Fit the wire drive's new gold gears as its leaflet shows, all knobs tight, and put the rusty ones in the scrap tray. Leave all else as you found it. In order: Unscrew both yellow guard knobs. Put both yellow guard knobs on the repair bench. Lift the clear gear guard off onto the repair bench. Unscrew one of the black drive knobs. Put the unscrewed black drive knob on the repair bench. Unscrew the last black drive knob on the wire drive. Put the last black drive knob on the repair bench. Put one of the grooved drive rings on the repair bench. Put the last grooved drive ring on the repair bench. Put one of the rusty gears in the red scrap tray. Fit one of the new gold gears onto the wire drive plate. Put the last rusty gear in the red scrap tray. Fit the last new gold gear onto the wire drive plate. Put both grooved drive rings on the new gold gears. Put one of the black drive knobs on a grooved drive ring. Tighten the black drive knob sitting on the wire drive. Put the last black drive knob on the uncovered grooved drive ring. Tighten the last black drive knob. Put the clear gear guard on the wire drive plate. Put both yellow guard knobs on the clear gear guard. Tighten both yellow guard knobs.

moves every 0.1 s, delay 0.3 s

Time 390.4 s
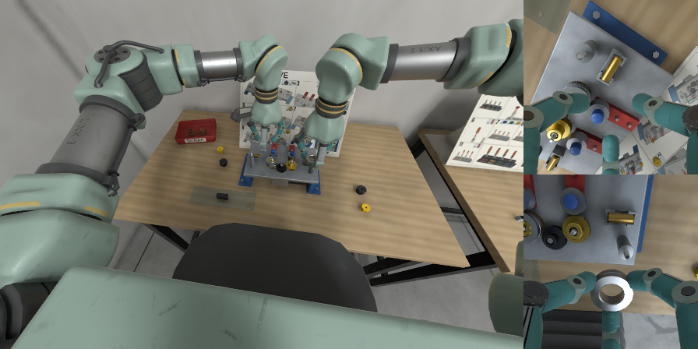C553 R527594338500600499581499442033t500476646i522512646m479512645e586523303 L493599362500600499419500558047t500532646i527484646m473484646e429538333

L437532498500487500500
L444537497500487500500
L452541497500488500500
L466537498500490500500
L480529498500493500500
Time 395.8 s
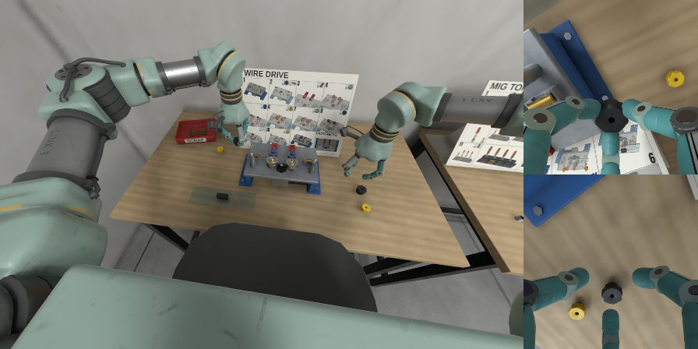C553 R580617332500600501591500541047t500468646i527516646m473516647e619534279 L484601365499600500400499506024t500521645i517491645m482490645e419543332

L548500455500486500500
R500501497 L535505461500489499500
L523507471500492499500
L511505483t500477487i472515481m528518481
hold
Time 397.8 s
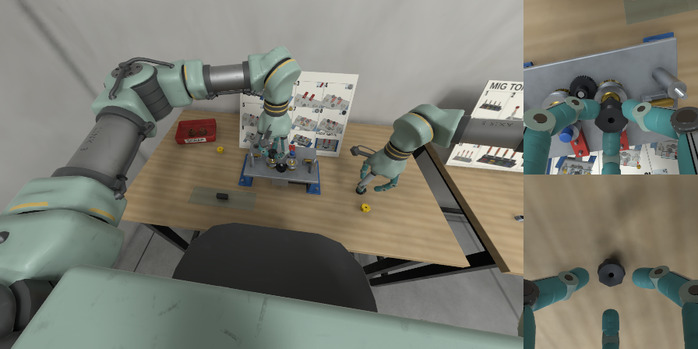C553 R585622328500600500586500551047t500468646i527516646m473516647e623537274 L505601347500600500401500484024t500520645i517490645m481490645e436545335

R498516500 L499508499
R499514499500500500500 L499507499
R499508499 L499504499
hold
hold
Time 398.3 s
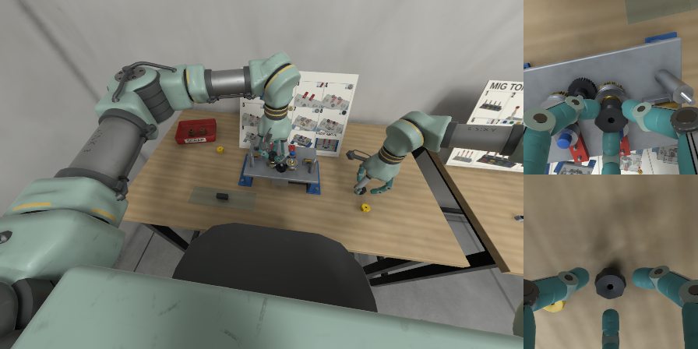C553 R584628329500600499586500551047t500468646i527516646m473516647e622540276 L506604347500600500401500484024t500520645i517490645m482490645e436547335

hold
hold
Rt500508501i494496501m508496500 L499500499499523500500
Rt500511501i491494501m510494500 L498500499499546500500
Rt500511500i490494500m507496500 L498500500500567500500
Rt500507497i490494496m510494496 L498500500500575500500
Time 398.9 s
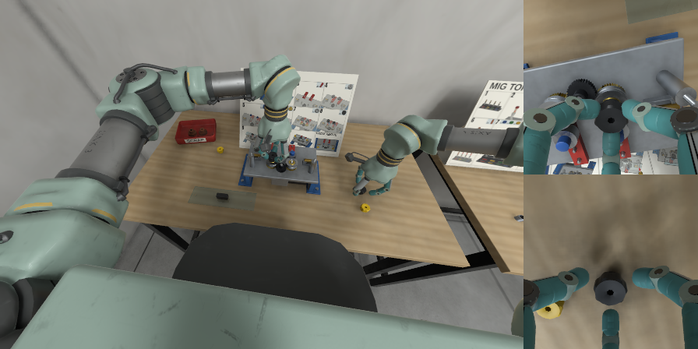C553 R585629329500600500586500551042t500471647i525515647m475514647e622541277 L506604347500600500400500493024t500520645i517490645m481490645e436547335

Rt500502499i497498499m503499499 L498500500500577500500
Rt500505498i494497497m507496497 L498500500500578500500i473517482m529517480
Rt500512496i487493494m513493494 L499500500500578500500
Rt500520491i476487487m523486487 L499500500500578500500
Rt500518492i478487488m522487488 L499500500500578500500
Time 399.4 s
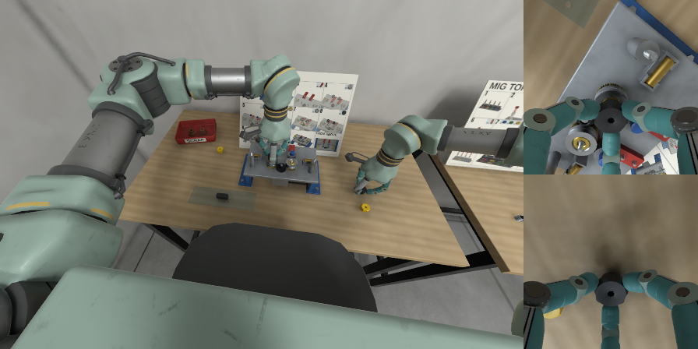C553 R585629329500600500586500551028t500478646i519511646m481511646e622541277 L505604348500600500432500573024t500520645i517490645m481490645e436541334

Rt500515493i481489490m519488489 L499500500500578500500
Rt500513494i484491492m517490491 L499500500500578500500
Rt500512495i485492493m516491492 L499500500500578500500
R499494500i486492493m515491492 L499500500500578500500
R498487500500498500500t500511495m514491493 L500500500500578500500
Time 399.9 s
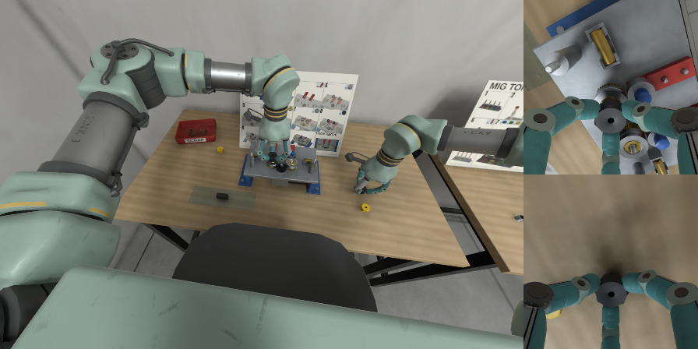C553 R585629329500600500586500551025t500480646i518510646m482510646e622541277 L505604348500600500529500596024t500520645i517490645m482490645e437536334

R494472501500488500500i486493493 L500500500500578500500
R489458502500475500500t500510496i487493494m513492494e494472501 L500500500500578500500
R483443504500461500500 L500500500500578499500
R478434506500452500500 L500500499500578499500
R474430507500449500500t500511495i486493493m515491492 L500500499500578499500
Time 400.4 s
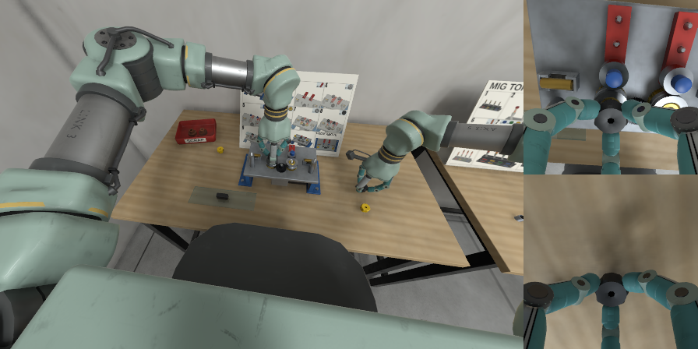C553 R583621329500600500578500563026t500480646i518510646m482511646e621537276 L506604348499600500599501513024t500520644i517490645m482490645e438531333

R473432507500450500500t500512495i485492493m516491492 L500500499501578499500
R477444505500458500500t500513494i484491492m517490491 L500500499500578500500
R483459503500469500500 L500500499500579500500
R490476501500482500500 L500500499500579500500
R495488501500491500500t500509496i489494495m512493494 L499500498500578500500
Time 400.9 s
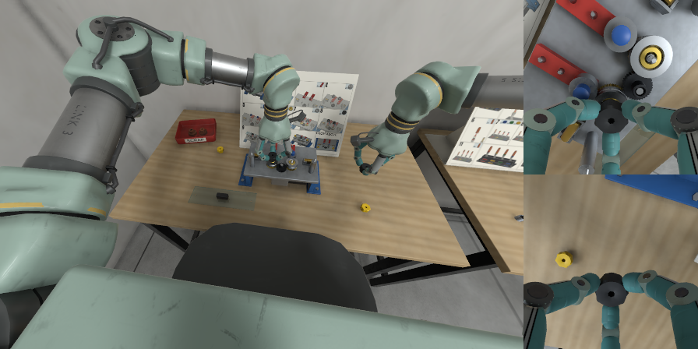C553 R574596332500600500525500597025t500480646i518510646m482511646e616521278 L506604348500600500561500420024t500520645i516490645m482490645e439528332

L499500498500578499500
L499500498500574500500
R499498499i488494495m512492494 L499500499500555500500
L499500499500532500500
hold
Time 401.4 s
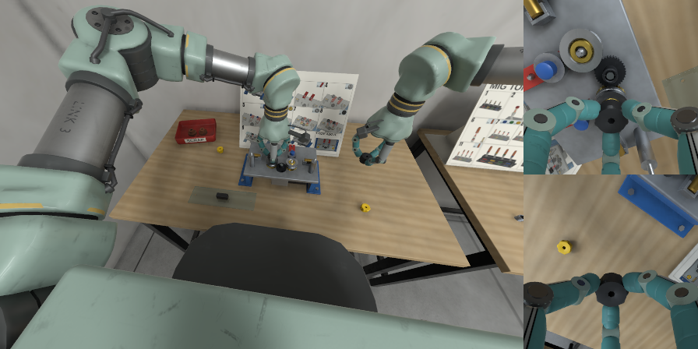C553 R572592333500600500514500599026t500480646i518511646m482511646e614517278 L506604347500600500471500404024t500520645i516490645m482490645e440526331

hold
Lt499478488i474518482
hold
Lt500488495i486510493m516509492
Lt500499500i499500500m500500501
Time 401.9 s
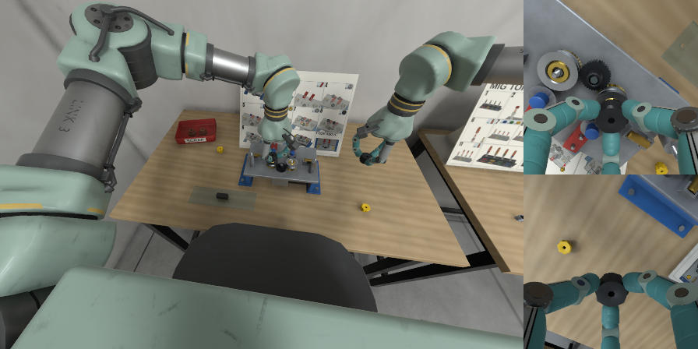C553 R572592333500600500514500599026t500480646i518511646m481510646e614517278 L506604347500600500446500416024t500520645i517490645m482490645e440525331

L499500499500488500500t500501500i501499500m499499500
L499500499500466500500t500502500i502498500m498499500
L499499499500445500500t500503499i502498499m497499499
L499498499500432500500t500504500i502498500m497499500
L498497499500427499500i502498500
L498497499500425500500i504498500m498499500
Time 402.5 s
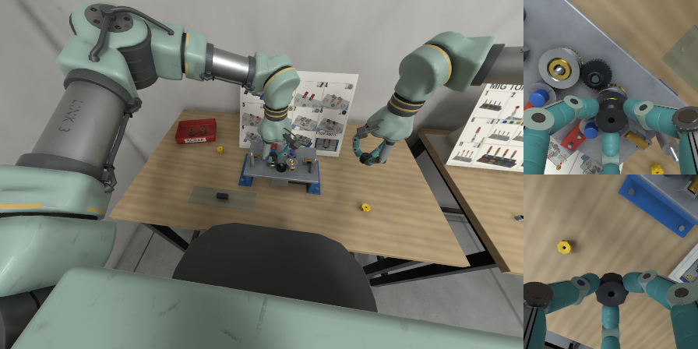C553 R572592333500600500514500599026t500480646i518511646m481510646e614517278 L506605347500600500469500405031t500523645i520489646m479488645e440526331

L498497499500425500500t500502501i504498501m498498501
L499497499500425500500t500503501i504498501m498498501
L499498499501425500500m498498501
L499499499501425500500t500502501
L499499499501425500500
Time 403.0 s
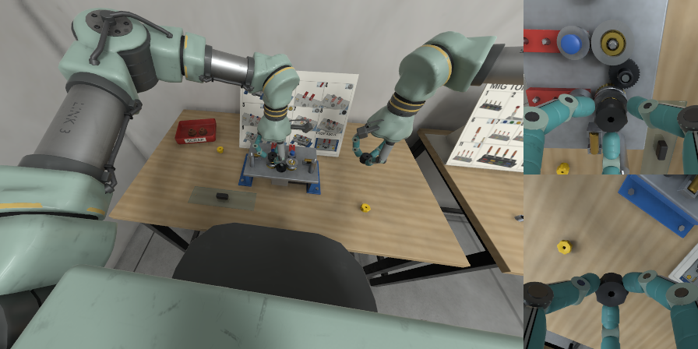C553 R572592333500600500514500599026t500480646i518511646m481510646e614517278 L506604347500600500555500417038t500527646i523486646m476487646e439527332

L499499499500425500500i501500500
L499498499500425500500m499500500
L499499499500425500500
L499499499500425500500
L499499499500424500500
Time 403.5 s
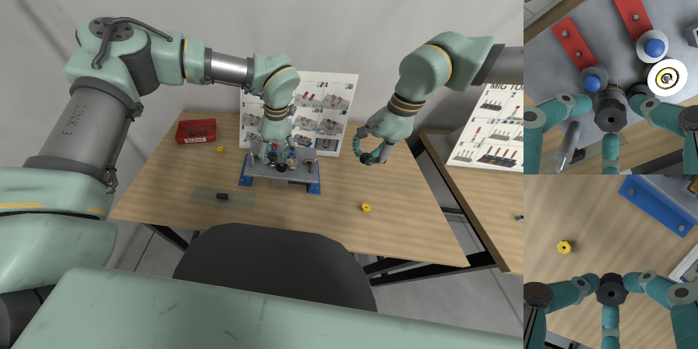C553 R572592333500600500514500599026t500480646i518511646m481510646e614517278 L506604347500600500600500502042t500529647i525485646m475485646e438530332

L499498499501424500500
L499498499501425500500e499516503
L499499499501425500500
L499499499500425500500
L499499499500425500500
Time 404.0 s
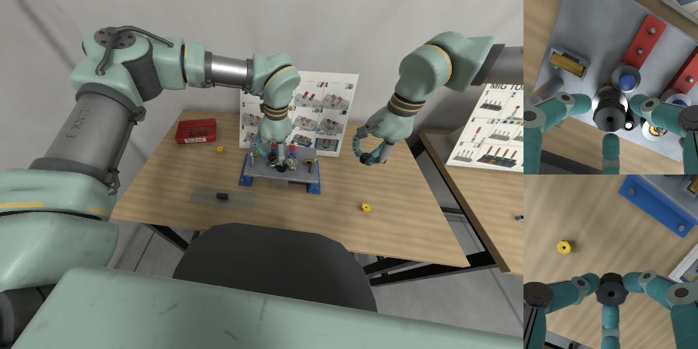C553 R572592333500600500514500599026t500480646i518511646m481510646e614517278 L506604348499600500541500591043t500529647i526485646m474485646e438533333

L499499499500425500500
L499499499500425500500
L499499499500425499500
L499499499500425500500
L499499499500425500500
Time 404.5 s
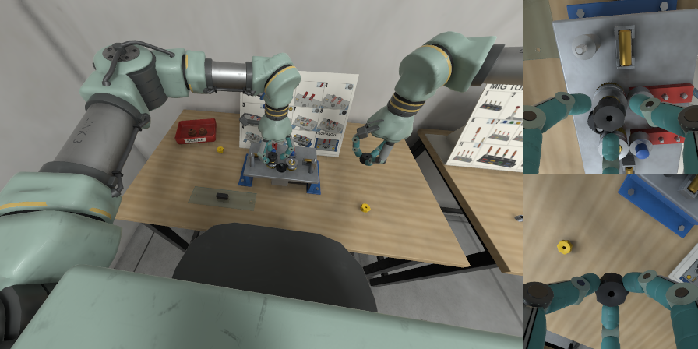C553 R572592333500600500514500599026t500480646i518511646m481510646e614517278 L506604348499600500454500589043t500529647i526485646m474485646e437539334

Rm513493494 L499499499500437500500
L499499498500458500500
hold
hold
hold
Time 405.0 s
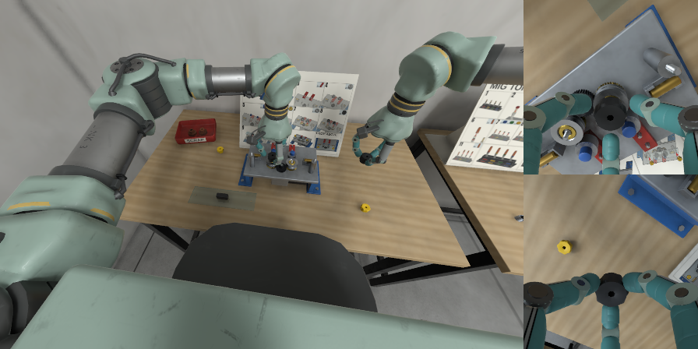C553 R572592333500600500514500599026t500480646i519511646m482511646e614517278 L506604348500600499400500507043t500529647i526485646m474485646e437544334

hold
L499499499501500500500t500496500i497502500m503502500
L499500499t500495500i492505500m509505500
Lt500495500i496502500m504502500
Lt500495500i496502500m504502500
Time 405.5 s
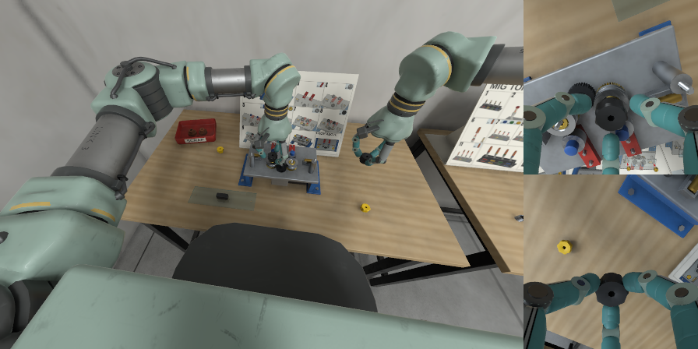C553 R572592333500600500514500599026t500480646i519511646m482511646e614517278 L506604347500600500400500501040t500528647i525486646m475486646e437544334

Lt500499500
Lt500493497i490506496m510506496
Lt500484492i479512489m521512489
L498499499500504499500
L498498499500524499500t500484493i479512488m520511489
L498498499500546499500t500483492i479513487m521511488
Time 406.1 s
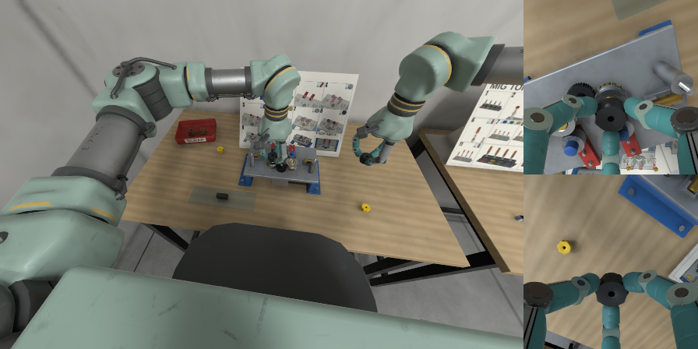C553 R572592333500600500514500599026t500480646i519511646m482511646e614517278 L506604347500600500400500501027t500522646i519489646m482490646e437545334

L499498499500565500500i479514487
L499498499500574500500
L499498499501577500500i478515486m522512487
L498498499500577500500t500481490i476516483m524513484
L498498499501577500500t500479489i473518481m527515482
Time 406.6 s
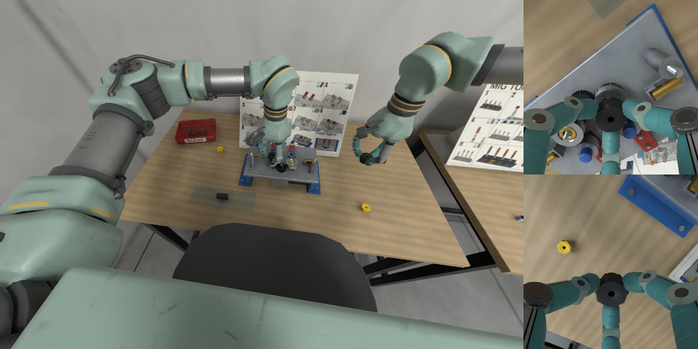C553 R572592333500600500514500599026t500480646i519511646m482511646e614517278 L506604347500600500416500555025t500521645i518489646m483490646e436541334

L498498499500577500500t500478488i472518480m528516481
L498498500500578500500i472519479m528516480
L498498500500578500500t500477488
L499498500500578500500m529515480
L499498500500578500500
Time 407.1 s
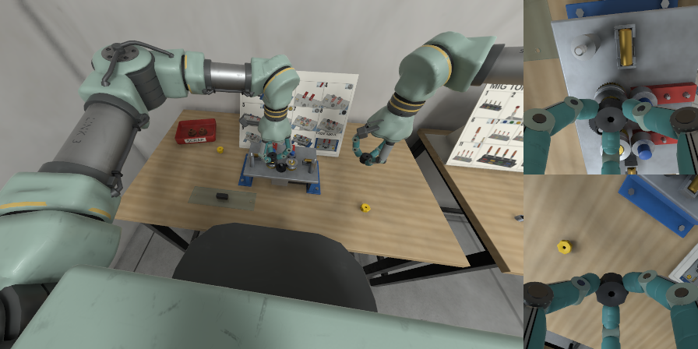C553 R572592333500600500514500599026t500480646i519511646m482511646e614517278 L506604347500600500495500600024t500520645i517489646m483491645e437536334

L499498500500578500500
L499498500500578499500
Rt500508497m513492493 L499498500500577499500
L499498500500577499500
L499498500500578500500
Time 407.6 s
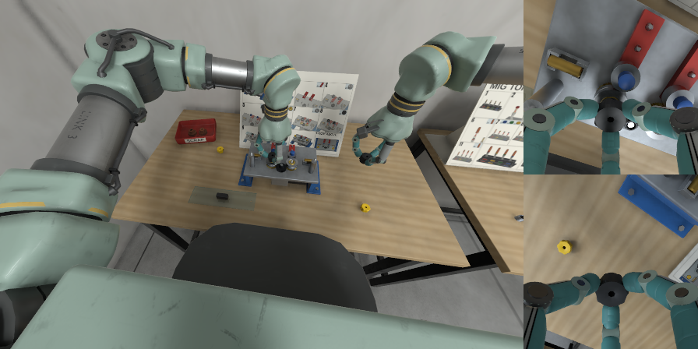C553 R572592333500600500514500599026t500480646i519511646m482511646e614517278 L506605347499600499589501545024t500520645i517489646m483490645e438531333

L499498500501578500500
L499498500500578500500
Rm512492494 L499498500500578499500
L500498500500578500500t500478488i473520479m528515480
L500498500500578499500
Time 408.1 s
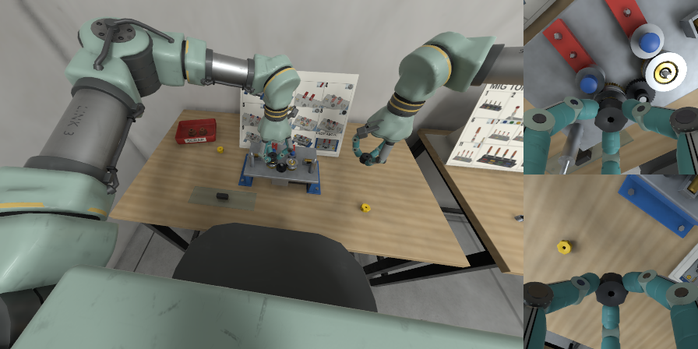C553 R572592333500600500514500599026t500479647i519510646m482510646e614517278 L505605347499600500584500445024t500520645i517489645m483490645e439528332

L500498499500578500500
L500498499500578500500
L500498499500578500500
L500498499500574500500
L500498499500554500500
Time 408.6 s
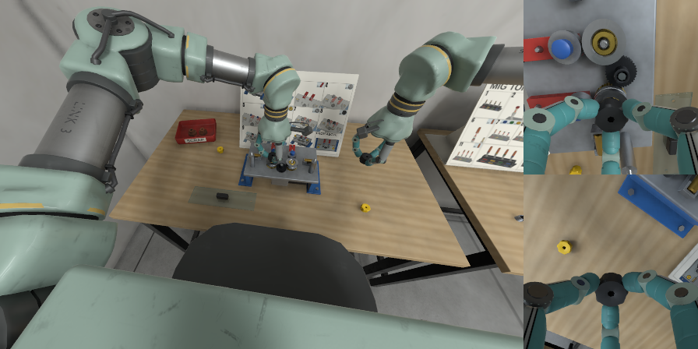C553 R573592333500600500514500599026t500479647i519510646m482510646e614517278 L506605348499600500494500400024t500521645i518489645m483491645e440526331

Ri489495495m512493495 L499498498500531499500
hold
L499498498500504500500
Lt500477488i472520479m529515480
hold
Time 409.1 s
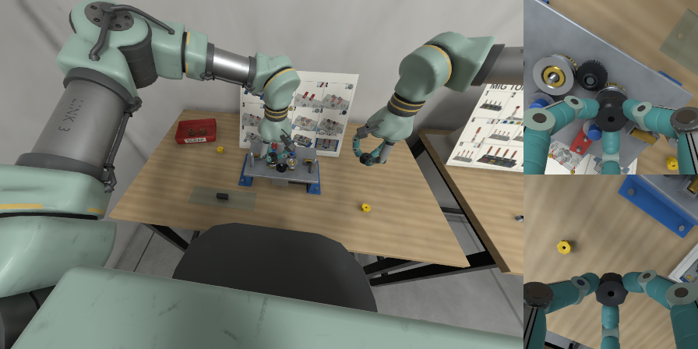C553 R573592333500600500514500599026t500479647i518511646m481510646e614517277 L506605348500600500433500425024t500521645i518490645m484491645e440524331

hold
Rt499508497i490495495m511493494 Lt500488495i485511492m516509492
L499498499500496500500t500501500i499500500m500501500
Ri491495496 L499497499500476500500t500502500i501499500m499499500
Ri490495496 L499498499500454500500t500502500i502499500m498499500
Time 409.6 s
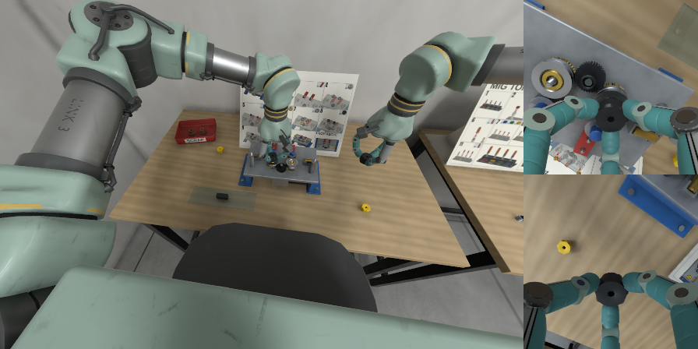C553 R572592333500600500514500599026t500479647i518511646m481510647e614517277 L506605347499600500432500427024t500521645i518489646m484490645e440524331

Ri489494495m512493494 L499498499500435500500t500503499i503498499m497499499
Rt499509496m513493494 L499498499501426499500t500503500m497499500
Rt499509496 L499498499501423500500
Rt499509496 L499498499501423500500t500501500i502499500m498499500
L499498499500423500500t500501500i502499501m497498500
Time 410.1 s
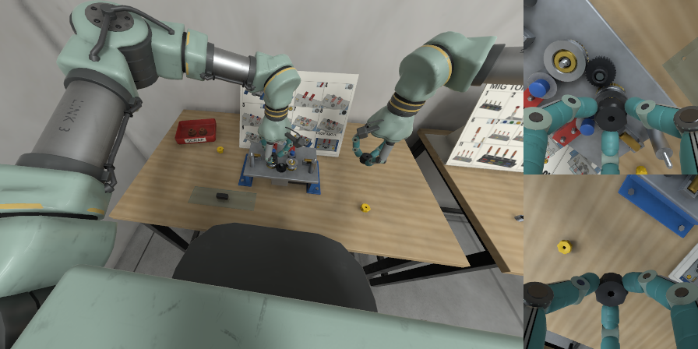C553 R572592333500600500514500599026t500479647i519510646m482510646e614517278 L506604347499600500493500400034t500526645i522487645m479488646e440525331

L499498499500423499500t500502501i502499501m497498501
Rt499510496i488493494m513492493 L499498499500422499500i502499501m497498501
Rt499510496 L498499499500422500500t500502501
Rt499510496 L498499499500422500500
Rt499510496i487494494 L499499499500422500500
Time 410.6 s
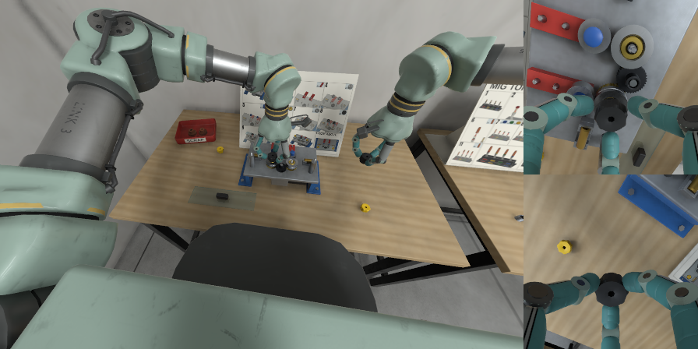C553 R572592333500600500514500599026t500479646i519510646m482511646e614517278 L506604348500600500582500443040t500528646i524486646m476486646e439527332

L499498499501422500500
L499499498500422500500
L499499499500423500500
L499499499500423500500e498515503
L499499499500423500500
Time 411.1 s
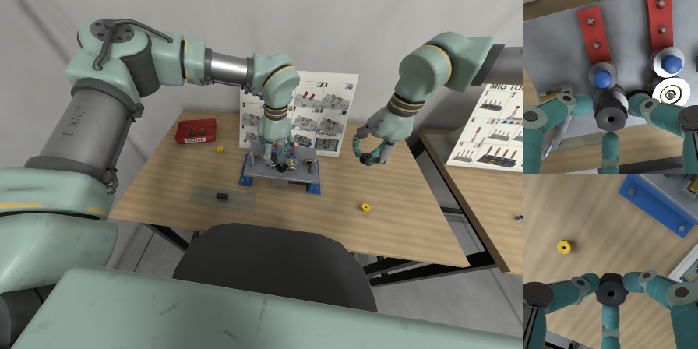C553 R572592333500600500514500599026t500479646i519510646m482510646e614517278 L506604347500600500594500534041t500529647i524486646m475486647e438530332

L499498499500422500500
L499499499500422500500
L499499499500422500500
L499499499500422500500
L499499499500423500500
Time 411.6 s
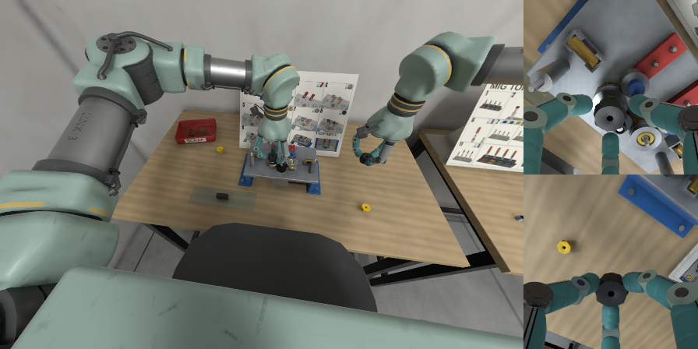C553 R572592333500600500514500599026t500479646i519510646m482510646e614517278 L506604348500600500508500600041t500529647i524486646m475485647e437535333

L499499498500423500500
L499499498500423500500
L499499499500422500500
L499499499500426500500
L499499499500445500500
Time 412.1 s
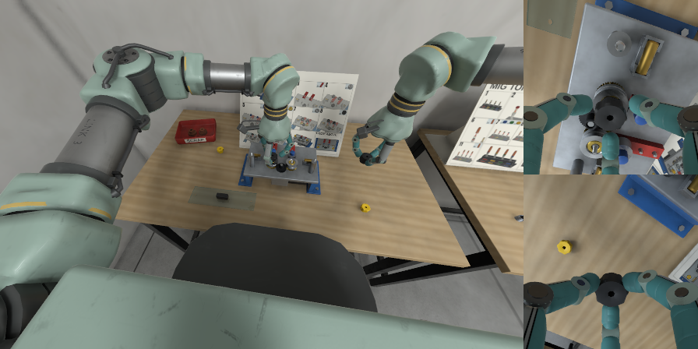C553 R572592333500600500514500599026t500479646i519510646m482510646e614517278 L506604347500600500424500565041t500529647i524486646m475485647e436540334

hold
hold
hold
hold
hold
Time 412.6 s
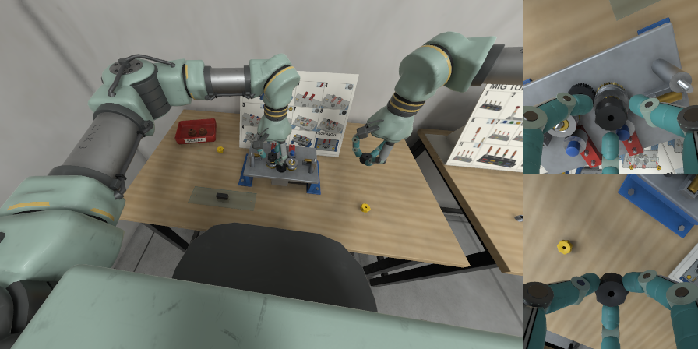C553 R572592333500600500514500599026t500479646i519510646m482510646e614517278 L506604347500600500400500502041t500529647i524486646m475485647e436543334

L498499499500500500500t500495500i496502500m504503500
L498500499
Lt500495500i496502500m504503500
Lt500495500i496503500m504503500
L499499499i496502500m504502500
L499499499500504500500t500493498i492505497m509505497
L499499499500523500500t500485492i481511489m520511489
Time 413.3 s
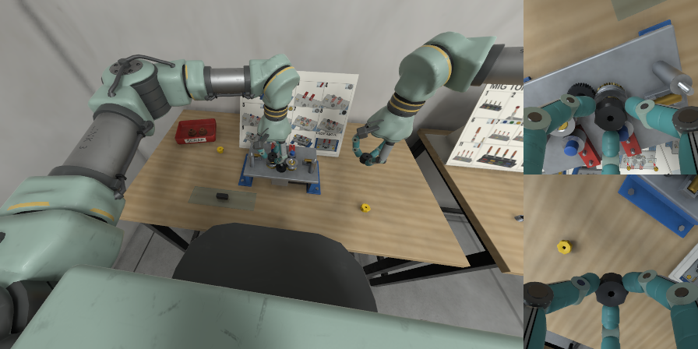C553 R572592333500600500514500599026t500479646i519510646m482510646e614517278 L506604347500600500400500501031t500523647i520488646m479488647e436543334

L499499499500546500500t500479488i474515482m527515482
L499498499500565500500t500483491i478513487m523513486
L499498499500574500500m522512487
L499498499500576500500t500482491i477514486m525513485
L499498499500577500500i476514485m526513484
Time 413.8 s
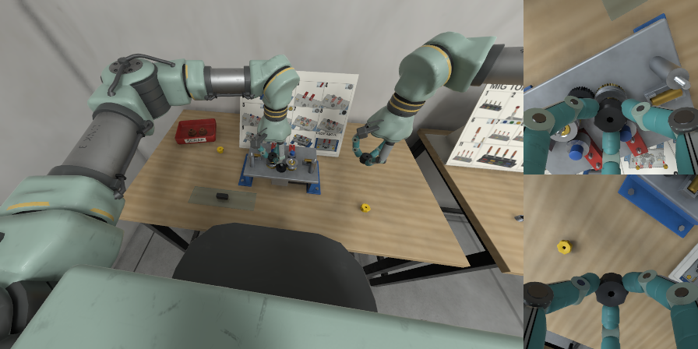C553 R572592333500600500514500599026t500479646i519510646m482510646e614517277 L505605347500600500407500537025t500520645i518489645m482490646e436541334

L499498499500577500500
L499498499500578500500
L499498499500578500500
L499498499500578500500
L499498499500578499500
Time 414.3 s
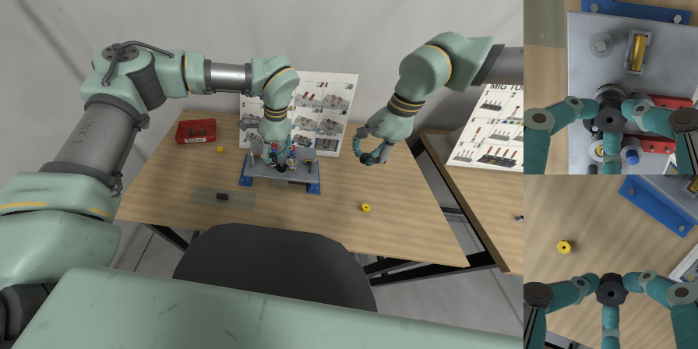C553 R572592333500600500514500599026t500479646i519510646m482510646e614517277 L506605347500600500474500597025t500520645i518489645m482491646e437536333

L498498499500578499500
L498498499500578499500
L498498499500577500500
L498498499501577500500
L498498499501577500500
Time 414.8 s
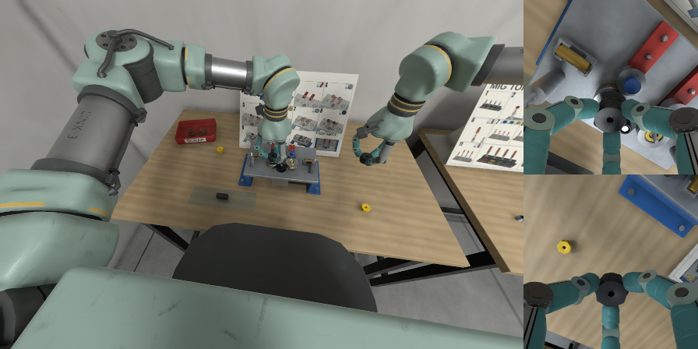C553 R572592333500600500514500599026t500479646i519510646m482510646e614517278 L506605347500600499578500563025t500520645i518489645m481491646e438532333

L498498499500578500500
L498498499500578500500i477514485m526512484
L499498500500578500500
L499498500500578500500
L499498500500578500500
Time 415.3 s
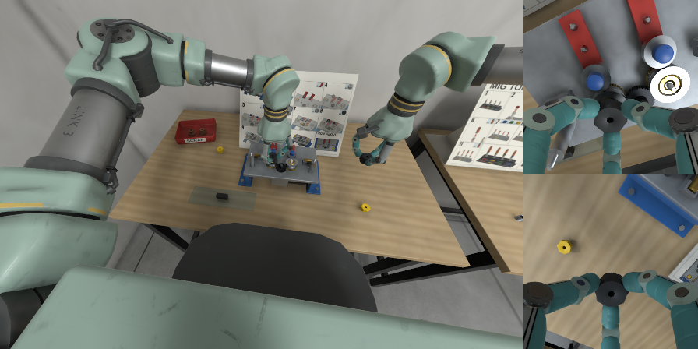C553 R572592333500600500514500599026t500479646i519510646m482510646e614517278 L506605347500600500593500464025t500520646i518490645m482491646e439528332

L499498500500578500500
L499498500500578500500
L499498500500578499500
L499498500500577499500
L499498500500574499500
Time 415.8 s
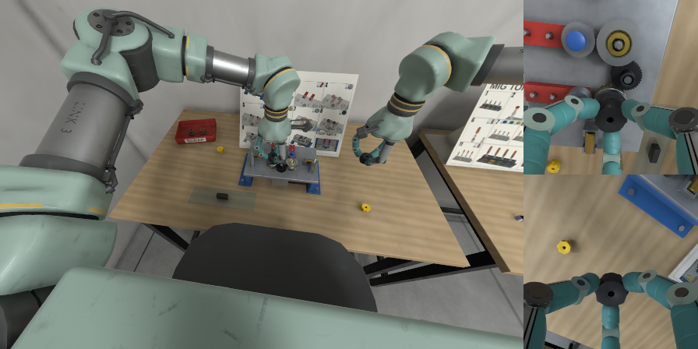C553 R572592333500600500514500599026t500479646i519510646m482510646e614517278 L506605347499600500526500403025t500520646i518490645m482490646e440526331

L499498500500554500500
L499498499500532500500
hold
hold
hold
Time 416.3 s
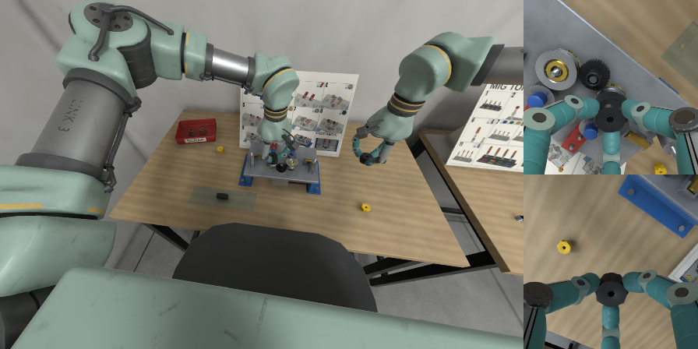C553 R573592333500600500514500599026t500479646i519510646m482510646e614517278 L506605347500600500437500422025t500520646i518490645m482490646e440524331

hold
Lt500490496i487507494m514506494
L500497499501496500500t500501500i499500500m501500500
L499497499501477500500t500502500i501499500m499499500
L499497499500454500500t500502500i502499500m498499500
L499497499500435500500t500503499i503498499m497499499
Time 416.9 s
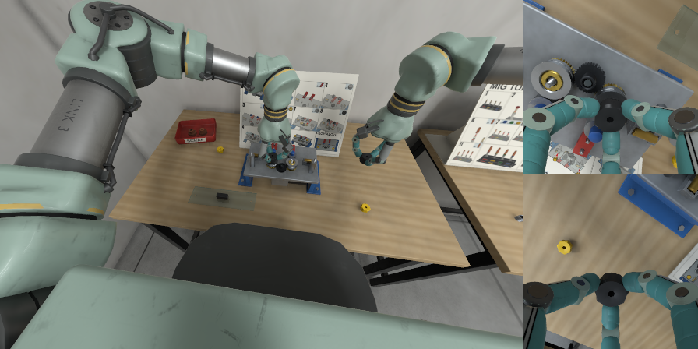C553 R572592333500600500514500599026t500479646i519510646m482510646e614517278 L506605347500600500433500425027t500522646i519490646m481490646e440524331

L499498499500426500500t500504500i503497500m496498500
L499498499500423500500t500505500i503497500
L499498499500423500500i502498501m497498501
L499498499500422500500
L499498499500422500500m499499500
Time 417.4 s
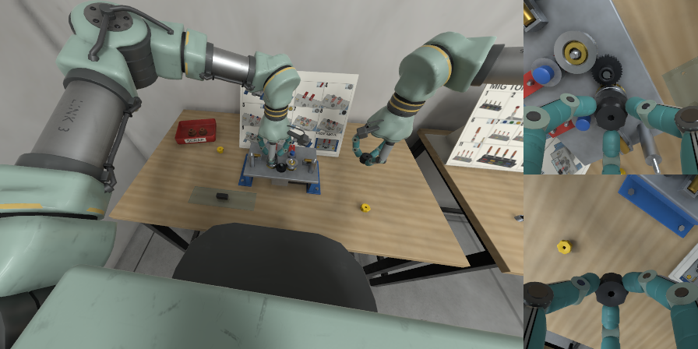C553 R572592333500600500514500599026t500479646i519510646m482510646e614517278 L506604347499600500503500400036t500526646i523487646m477488646e440525331

L499498499501422500500i501500500m499499500
L499498499501423500500
Rt499510496i488494495m513491494 L498499499501423500500
L499499499500423500500
L499499499500422499500
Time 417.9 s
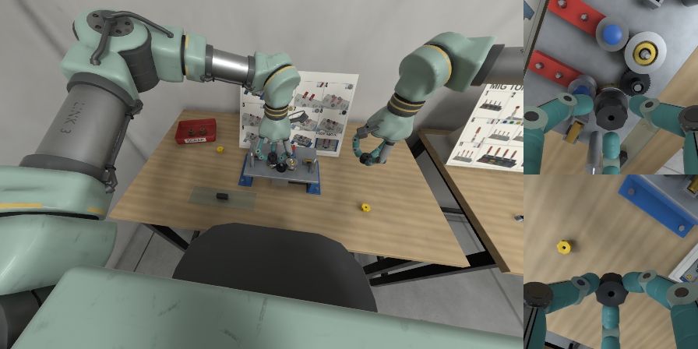C553 R572592333500600500514500599026t500479646i519510646m482510646e614517278 L506604348499600500592500462040t500528646i525486646m476486647e439527332

L499499499500422500500
L499499498500422500500
L499499498500423500500e498514503
Rt499509496i489495495 L499499499500422500500
L499499499501422500500
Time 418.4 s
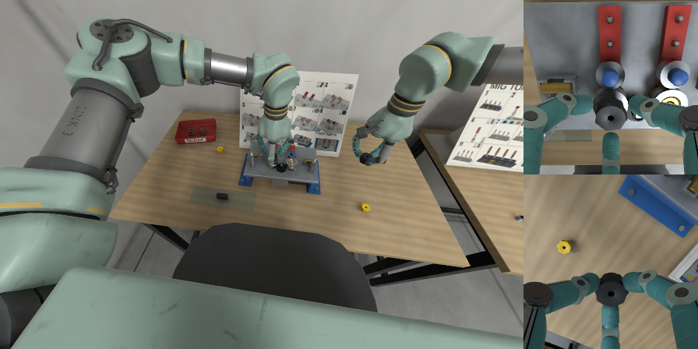C553 R572592333500600500514500599026t500479646i518511646m481510646e614517278 L506604347500600499585500552041t500528646i525486646m475486647e438530332

L498499499500422500500
L499498499500423500500
L499499499500423500500
L499499499500423500500
L499499499500422500500
